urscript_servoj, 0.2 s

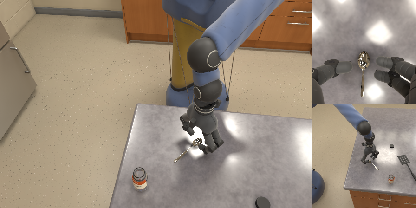R joints 114 5 109 94 67 22 168, 654 -732 30, 0 0 -100, 100 3 0, 43, tips 0 -34 159, 15 32 160, -15 32 160. Torso joints 606. Camera 940 -1110 758, -53 38 -76, 60 80 -2
servoj([1.9905, 0.0914, 1.9044, 1.6409, 1.1689, 0.3880, 2.9364])
rq_move(183)
set_thumb([0.000, -0.034, 0.159])
set_index([0.015, 0.032, 0.160])
set_middle([-0.015, 0.032, 0.160])
set_torso([0.606])

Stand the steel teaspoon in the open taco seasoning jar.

servoj([1.9856, 0.0926, 1.9072, 1.6449, 1.1666, 0.3742, 2.9238])
rq_move(185)
set_thumb([0.000, -0.033, 0.159])
set_index([0.015, 0.031, 0.160])
set_middle([-0.015, 0.031, 0.160])
